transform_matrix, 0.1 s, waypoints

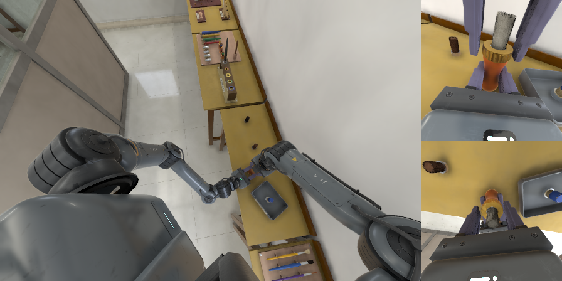R 458 -5 94, 0 0 -100, -13 -99 0, 53. L 462 -6 38, 96 -16 -21, -16 -99 -1, 34. Base. Camera 195 44 824, 23 28 -93, 78 -63 0
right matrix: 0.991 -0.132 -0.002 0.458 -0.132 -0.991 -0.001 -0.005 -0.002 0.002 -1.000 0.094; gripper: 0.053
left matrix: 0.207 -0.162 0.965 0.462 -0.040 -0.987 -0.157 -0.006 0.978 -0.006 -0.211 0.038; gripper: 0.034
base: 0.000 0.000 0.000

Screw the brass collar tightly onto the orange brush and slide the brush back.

right matrix: 0.993 0.118 -0.003 0.458 0.118 -0.993 -0.002 -0.005 -0.003 0.002 -1.000 0.095
left matrix: 0.206 -0.162 0.965 0.462 -0.040 -0.987 -0.157 -0.007 0.978 -0.006 -0.210 0.039; gripper: 0.000
base: 0.000 0.000 0.001
